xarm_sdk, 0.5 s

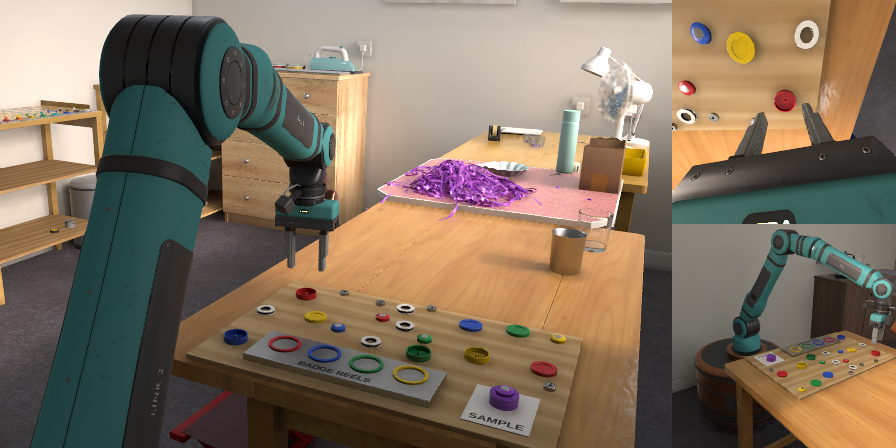R 890 14 80, 0 0 -100, 0 100 0, 49. Camera -244 -292 508, 94 21 -29, 22 -97 3
arm.set_servo_cartesian([890.4, 13.7, 80.4, 180.0, 0.2, 180.0])
arm.set_gripper_position(379)

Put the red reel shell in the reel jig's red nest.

arm.set_servo_cartesian([893.8, 13.8, 44.7, 180.0, 0.2, 180.0])
